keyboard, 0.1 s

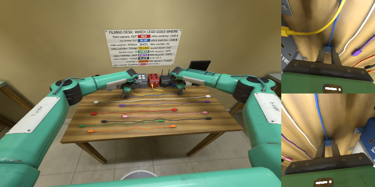R 345 542 592, 42 91 2, -7 1 100, 20. L -148 542 552, -42 91 -3, 8 0 -100, 20. Base. Head -4 43. Camera 561, 0 69 73, 100 0 0

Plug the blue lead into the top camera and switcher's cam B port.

R> r7 q1 x20 L> r7 e1 x20
